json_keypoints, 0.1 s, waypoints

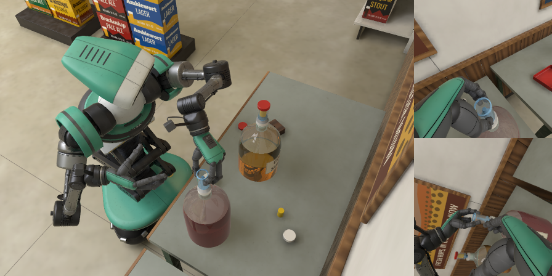R 493 -136 377, 12 98 17, 94 -6 -34, 96, tips 15 -12 123, 21 106 124, 4 106 125, -13 107 122, -28 104 102. L 637 -57 358, 4 -38 -93, -100 -8 -1, 28, tips 15 -24 124, 23 -65 125, 6 -68 125, -10 -42 56, -22 -42 51. Base. Camera 1073 -399 1252, -47 40 -79, 70 71 -5
{"right": {"points": [478.0, -253.4, 356.0, 438.5, -132.8, 396.7, 547.3, -139.6, 357.1], "thumb": [14.9, -12.0, 123.1], "index": [21.1, 105.6, 124.2], "middle": [3.9, 106.3, 125.3], "ring": [-12.6, 106.7, 121.6], "little": [-28.1, 104.4, 102.2]}, "left": {"points": [631.3, -11.9, 469.1, 612.9, -59.0, 357.7, 660.4, -55.0, 358.3], "thumb": [15.2, -23.8, 124.1], "index": [23.3, -65.3, 125.0], "middle": [5.9, -67.6, 124.9], "ring": [-10.4, -42.4, 56.4], "little": [-22.1, -41.8, 51.2]}, "base": [0.0, 0.0, 0.000]}

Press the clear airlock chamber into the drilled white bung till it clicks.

{"right": {"points": [478.1, -253.3, 356.0, 438.5, -132.7, 396.7, 547.4, -139.4, 357.1]}, "left": {"points": [632.0, -11.5, 459.9, 621.4, -58.4, 348.8, 652.7, -55.8, 349.2], "thumb": [21.2, -74.4, 97.2], "index": [20.2, -39.3, 114.0], "middle": [5.1, -41.1, 111.8], "ring": [-10.5, -42.5, 57.0], "little": [-21.7, -41.9, 51.2]}, "base": [0.0, -0.2, 0.000]}
